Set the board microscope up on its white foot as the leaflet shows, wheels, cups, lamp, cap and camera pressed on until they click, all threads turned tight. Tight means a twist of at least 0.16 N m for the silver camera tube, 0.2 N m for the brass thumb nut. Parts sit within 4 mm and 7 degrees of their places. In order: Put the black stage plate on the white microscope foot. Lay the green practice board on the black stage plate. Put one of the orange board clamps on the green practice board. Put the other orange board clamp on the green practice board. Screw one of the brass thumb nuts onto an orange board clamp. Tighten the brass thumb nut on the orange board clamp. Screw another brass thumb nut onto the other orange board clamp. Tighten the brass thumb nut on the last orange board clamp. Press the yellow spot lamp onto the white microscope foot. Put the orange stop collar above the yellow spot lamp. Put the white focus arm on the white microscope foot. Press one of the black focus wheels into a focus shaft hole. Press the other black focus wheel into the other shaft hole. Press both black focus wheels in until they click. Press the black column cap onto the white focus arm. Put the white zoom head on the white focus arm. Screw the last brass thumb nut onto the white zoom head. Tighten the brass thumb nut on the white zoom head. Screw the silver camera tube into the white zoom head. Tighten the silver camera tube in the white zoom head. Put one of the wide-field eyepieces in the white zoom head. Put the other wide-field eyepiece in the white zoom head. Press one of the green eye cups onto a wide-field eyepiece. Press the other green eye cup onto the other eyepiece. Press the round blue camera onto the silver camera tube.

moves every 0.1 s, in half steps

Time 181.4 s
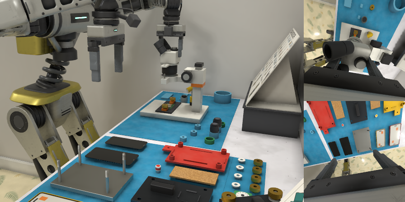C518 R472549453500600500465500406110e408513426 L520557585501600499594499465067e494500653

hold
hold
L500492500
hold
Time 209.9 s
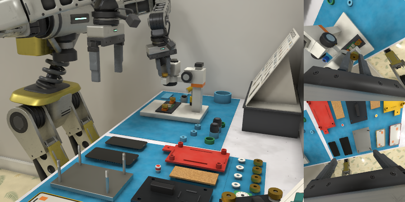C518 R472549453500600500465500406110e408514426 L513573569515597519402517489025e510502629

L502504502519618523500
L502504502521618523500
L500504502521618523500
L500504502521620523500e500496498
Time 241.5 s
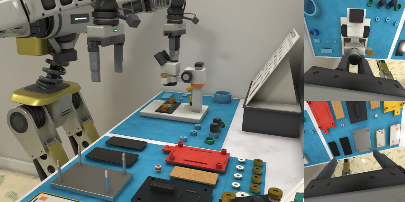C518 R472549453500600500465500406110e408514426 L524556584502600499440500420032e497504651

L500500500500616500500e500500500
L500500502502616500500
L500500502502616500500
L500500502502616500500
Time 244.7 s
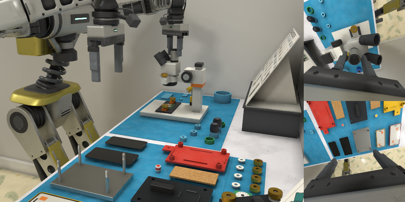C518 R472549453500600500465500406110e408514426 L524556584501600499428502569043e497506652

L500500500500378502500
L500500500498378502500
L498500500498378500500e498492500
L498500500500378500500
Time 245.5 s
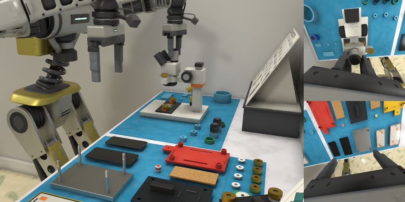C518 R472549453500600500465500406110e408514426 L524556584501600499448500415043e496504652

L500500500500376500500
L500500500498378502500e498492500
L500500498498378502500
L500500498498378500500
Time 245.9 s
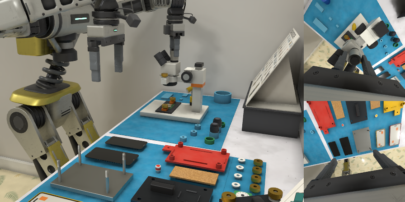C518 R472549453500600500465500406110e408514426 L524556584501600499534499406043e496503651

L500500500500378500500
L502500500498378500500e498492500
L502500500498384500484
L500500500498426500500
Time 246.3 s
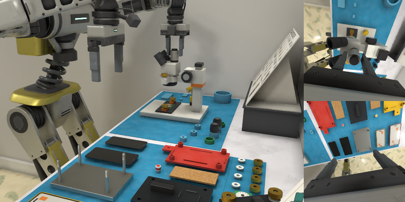C518 R472549453500600500465500406110e408514426 L524556584502600499594498466034e496502651

L500500500500472502500
L500500500
L500500500500508500500
L500500500500550500500
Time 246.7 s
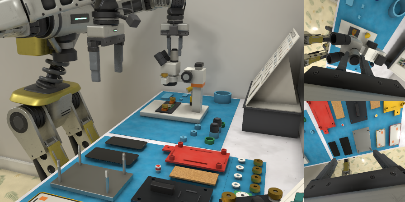C518 R472549453500600500465500406110e408514426 L524556584501600499597498476032e496502651

L500500500500596500500e500500500
L500500500502618500500
L500500500502622500500
L500500500500622500500
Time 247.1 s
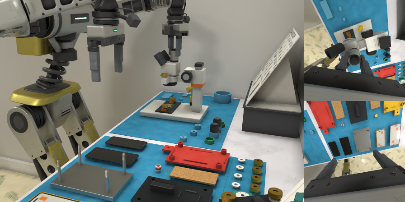C518 R472549453500600500465500406110e408514426 L524556584501600499553499415032e497503651

L500500500500622500500e500504500
L500500500502624500500
L500500500502624500500
L500500502500622500500e500504500
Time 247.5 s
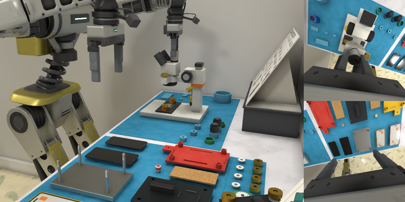C518 R472549453500600500465500406110e408514426 L524556584502600499477500403032e497504651

L500500502500622500500
L500500502502622500500
L500500502502622500500e500500500
L500500502502622500500
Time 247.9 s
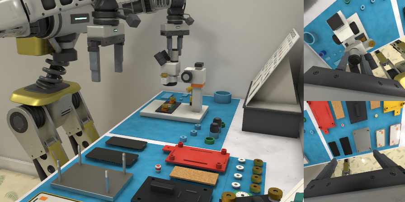C518 R472549453500600500465500406110e408514426 L524556584502600499410501457032e497505652

L500500502502624500500
L500500502502624500500
L500500502502622500500e500500500
L502500502502622500500
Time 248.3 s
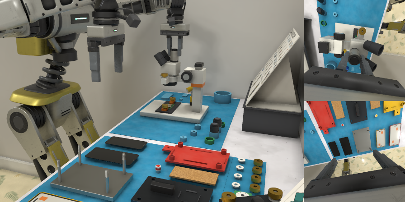C518 R472549453500600500465500406110e408514426 L524556584502600499415502553032e497506652

L502500502502622500500
L502500502502622500500
L502500500502622500500e500500502
L502500500502622500500
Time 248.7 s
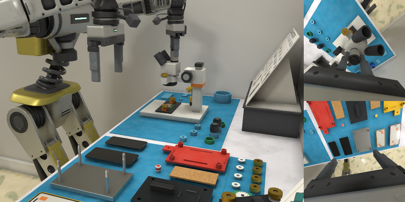C518 R472549453500600500465500406110e408514426 L524556584501600499488501599032e497506652

L502500500502622500500
L502500500502624500500
L502500500502616498500e500498500
L502500500500572500500
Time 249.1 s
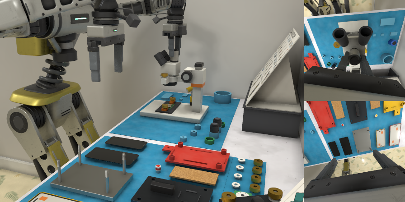C518 R472549453500600500465500406110e408514426 L524556584501600499569500573032e497507651

L502500500500528500500
hold
hold
L502500500500498500510
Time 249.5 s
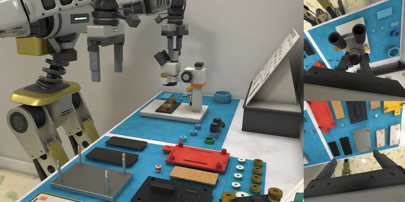C518 R472549453500600500465500406110e408514426 L524556584501600499577500563032e497507651

hold
hold
hold
L498500500500492500500
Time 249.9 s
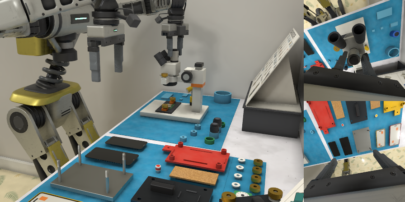C518 R472549453500600500465500406110e408514426 L524556584501600499576500564042e497507651

L500500500500450500500
L500500500498406500500
L500500500498384500500
L500500500498378502500e498494502
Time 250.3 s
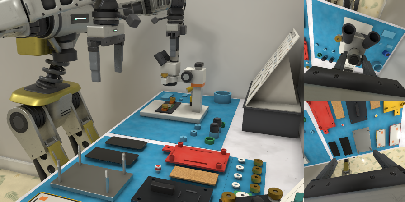C518 R472549453500600500465500406110e408514426 L524556584502600499520501598042e497507652

L500500500500376502500
L500500500500378500500
L500500500500378500500
L500500502498378500500e498494500
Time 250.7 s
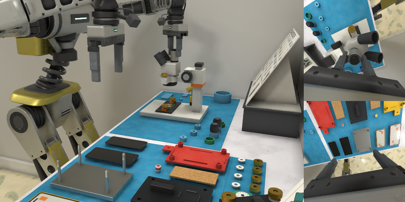C518 R472549453500600500465500406110e408514426 L524556584502600499445501583042e497507651

L500500502498378502500
L498500500498378502500
L500500500498376502500e498492500
L500500500500378500500
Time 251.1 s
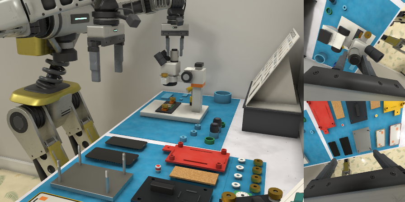C518 R472549453500600500465500406110e408514426 L524556584501600499400501498042e497505652

L500500500500378500500
L498500500498378502500
L500500500498378502500e498492500
L500500498498378500500
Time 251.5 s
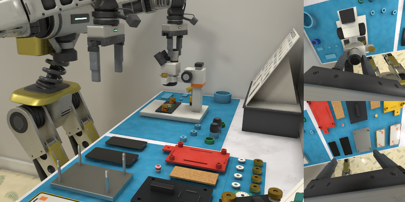C518 R472549453500600500465500406110e408514426 L524556584501600499439500421042e497504652

L500500498500376500500
L498500500498376502500
L500500500498378502500e498492500
L500500500498378502500
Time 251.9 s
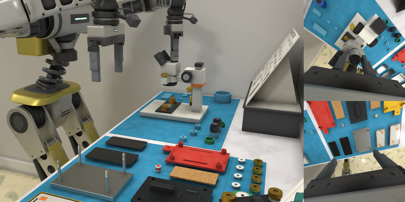C518 R472549453500600500465500406110e408514426 L524556584501600499523499403042e496503652

L500498498500378500500
L500500500500378500500
L502500500498378500500e498492500
L502500500498386500485
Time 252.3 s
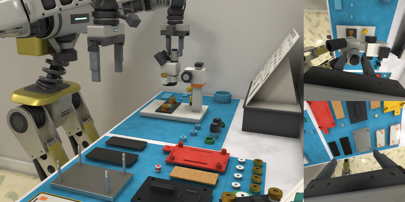C518 R472549453500600500465500406110e408514426 L524556584502600499590498457042e496502651

L500500500498426500500
hold
L500500500500496500500
L500500500500508500500
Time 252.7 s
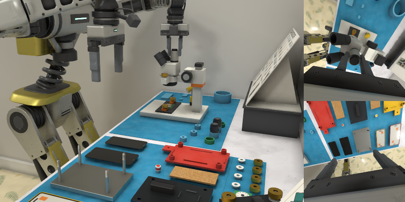C518 R472549453500600500465500406110e408514426 L524556584502600499597498477032e496502651

L500500500500550500500
L500500500502596500500
L500502500502618500500e500500502
L500502500502622500500
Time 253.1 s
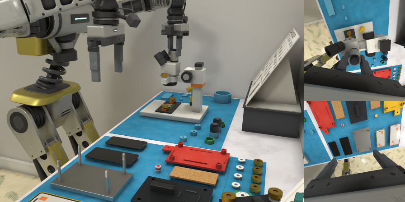C518 R472549453500600500465500406110e408514426 L524556584502600499562498421032e496502651

L498502500502622500500
L498502500502622500500
L498502500502622500500e500502502
L498500502502622500500
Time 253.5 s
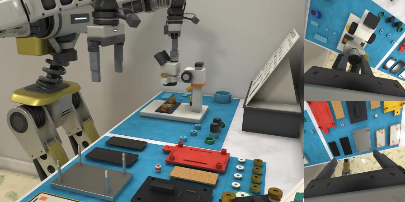C518 R472549453500600500465500406110e408514426 L524556584502600499478500403032e497503651

L500500502502624500500
L500502502502624500500
L500502502502622500500e500502502
L500502502502622500500
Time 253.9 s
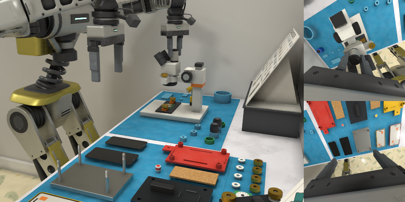C518 R472549453500600500465500406110e408514426 L524556584502600499410501457032e497505651

L500502502502622500500
L500502502502622500500e500502502
L500502502502622500500
L502502502502622500500
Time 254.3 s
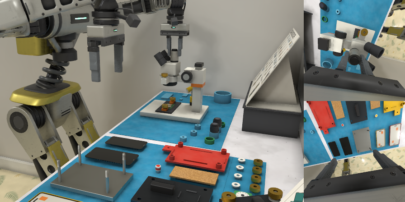C518 R472549453500600500465500406110e408514426 L524556584502600499410502543032e497505652

L502502502502624500500
L502502502502624500500e500502500
L502502502502622500500
L502502502502622500500
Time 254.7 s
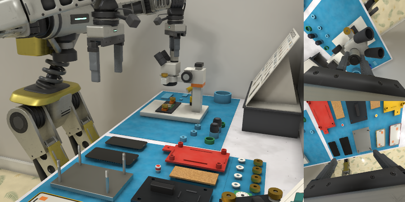C518 R472549453500600500465500406110e408514426 L524556584501600499477501597032e497506652

L502502500502622500500e502502498
L502502500502622500500
L502502500502622500500
L502502500502614500500e500502502
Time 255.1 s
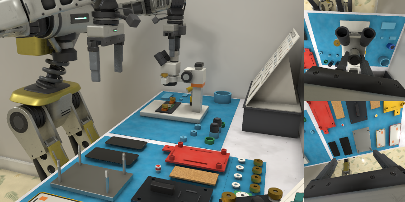C518 R472549453500600500465500406110e408514426 L524556584501600499561500579032e497507652

L502502500500574500500
hold
L502500500500504500500
hold
L502500500500500500510
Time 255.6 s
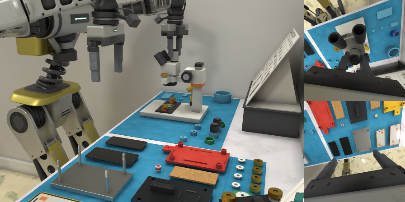C518 R472549453500600500465500406110e408514426 L524556584501600499577499564032e497507652

hold
hold
hold
L498500498500490500500
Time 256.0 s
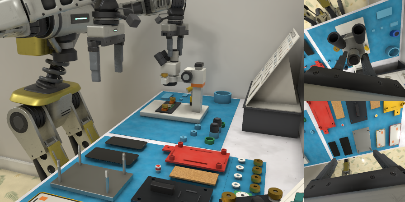C518 R472549453500600500465500406110e408514426 L524556584501600499577499564042e497507652

L500500498500450500500
L500500500498406500500
L500500500498382502500e498494502
L500500500498378502500
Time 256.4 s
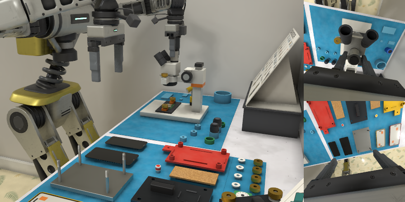C518 R472549453500600500465500406110e408514426 L524557584501600499530501595042e497507652

L500500500500378500500
L500500502500378500500
L500500502498378502500e498494500
L500500500498378502500
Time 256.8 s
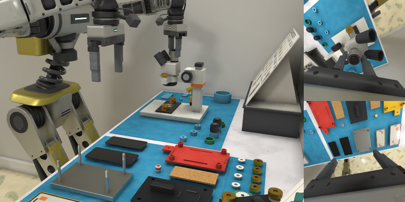C518 R472549453500600500465500406110e408514426 L524557584501600499445502583042e497506652

L500500500500378500500
L500500500500378500500e500494498
L500500500498378500500
L500500500498376500500
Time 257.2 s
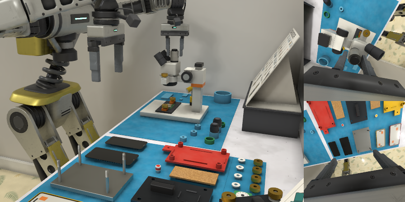C518 R472549453500600500465500406110e408514426 L524556584502600499400502510042e497505652

L498500500498376502500e498494502
L500500500498378502500
L500500500498378502500
L500500500500378502500e500494498
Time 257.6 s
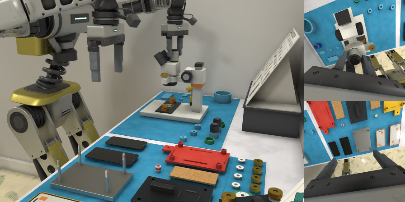C518 R472549453500600500465500406110e408514426 L524557584501600499430500428042e497505652

L500500500500378502500
L498500498498378500500
L498500500498378500500e498494500
L500500500498378500500
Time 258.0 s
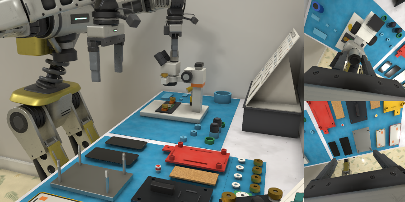C518 R472549453500600500465500406110e408514426 L523557584501600499512499401042e497503652

L502500498498378502500
L500500498498378502500e501492496
L500500500500376502500
L500500500500384500484
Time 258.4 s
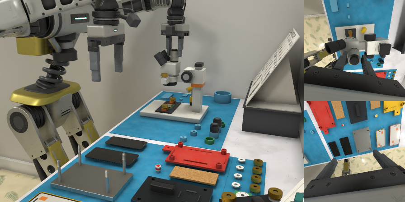C518 R472549453500600500465500406110e408514426 L524556584501600499585499447042e496502651

L500500500500428500500
L500500500500472500500
hold
L500500500500508500500
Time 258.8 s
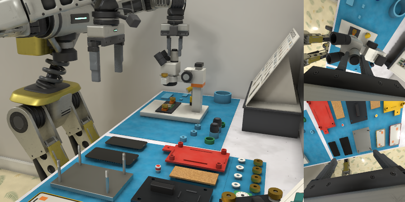C518 R472549453500600500465500406110e408514426 L524556584501600499598499478032e497502651

L500500500500552500500
L500500500500596498500e498500502
L500500500500618498500
L500500500500622500500
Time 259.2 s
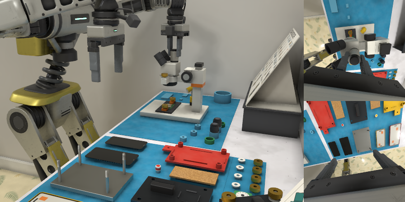C518 R472549453500600500465500407110e408514426 L524557584501600499577499437032e497502651

L500500500500622500500
L500500500500622500500e500502502
L500500500500622500500
L500500500500622500500
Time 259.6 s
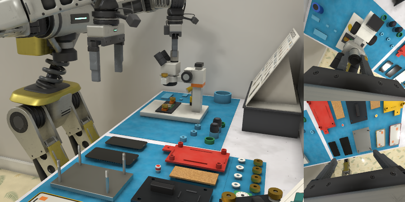C518 R472549453500600500465500406110e408514426 L524557584501600499488500401032e497503651

L500500502500622500500e500506500
L500500502500624500500
L500500500500624500500
L500500500502622500500e500500502
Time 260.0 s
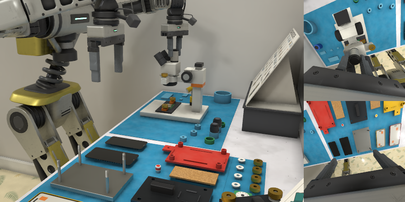C518 R472549453500600500465500406110e408514426 L524557584502600499415501447032e497505652

L500500500502622500500
L500500500502622500500
L500500502502622500500
L500500502502622500500e500500500
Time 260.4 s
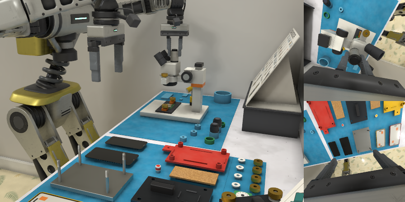C518 R472549453500600500465500406110e408514426 L524557584502600499405502533032e497506652

L500500500502624500500
L500500500502624500500
L500500500502622500500
L500500500502622500500e500500500
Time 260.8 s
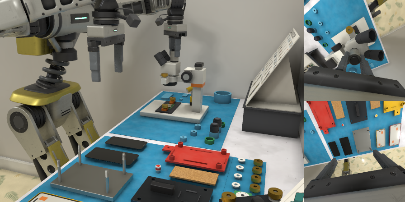C518 R472549453500600500465500406110e408514426 L524557584502600499466502594032e497507652

L500500500502624500500
L500500500502626500500
L500500500502626498500e500502502
L500500500500620498500
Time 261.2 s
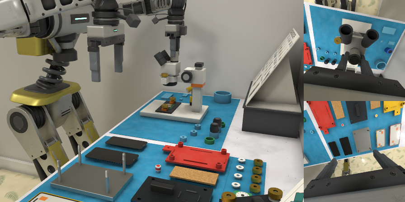C518 R472549453500600500465500406110e408514426 L524557584501600499550500586033e498507651

L498500502500578500504
L500500500500532500500
hold
L500500500500504500504
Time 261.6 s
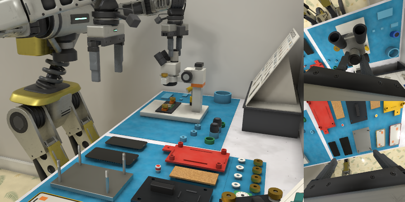C518 R472549453500600500465500406110e408514426 L524557584501600499576500565032e497507651

hold
hold
L500500500500504500511
hold
L500500500500502500500
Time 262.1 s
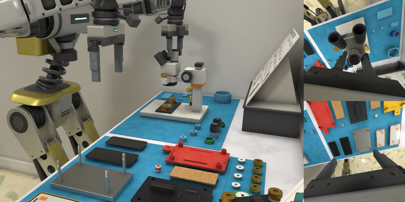C518 R472549453500600500465500406110e408514426 L524557584501600499577500564043e497507651

hold
L500490500
L500468500
L503450496500498500500
L506448489500496500500
